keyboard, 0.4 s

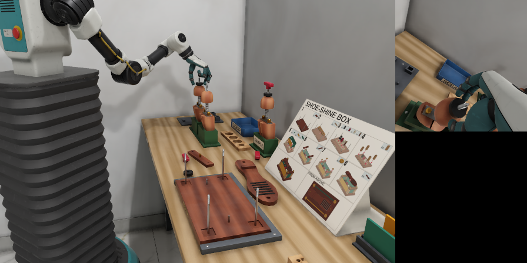R 6 280 1534, -1 100 0, 98 1 18, 42, tips 15 18 125, 24 75 126, 6 75 125, -10 41 65, -21 40 59. Base. Camera 536, 0 33 94, 100 1 0

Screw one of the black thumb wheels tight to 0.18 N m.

> q44 ring 0 -1 0 little 0 0 2
